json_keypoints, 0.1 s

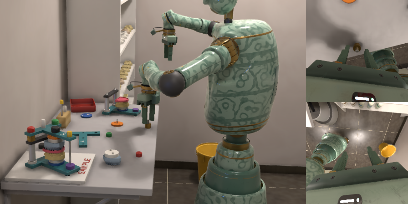R 413 -355 1047, 0 1 -100, 48 -88 -1, 60. L 363 257 888, -1 0 -100, -32 -95 0, 44. Base. Camera -66 2020 1486, 22 -94 -28, -97 -24 3
{"right": {"points": [413.0, -356.3, 1167.0, 393.7, -319.6, 1047.6, 432.2, -389.5, 1046.6]}, "left": {"points": [364.1, 257.5, 1007.8, 353.0, 226.9, 887.9, 373.8, 287.8, 887.7]}, "base": [0.0, 0.0, 0.000]}

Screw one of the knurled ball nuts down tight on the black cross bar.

{"right": {"points": [413.1, -356.4, 1167.0, 393.8, -319.7, 1047.5, 432.4, -389.6, 1046.5]}, "left": {"points": [364.3, 257.4, 993.4, 353.4, 226.8, 873.5, 374.2, 287.7, 873.3]}, "base": [0.0, 0.1, 0.000]}
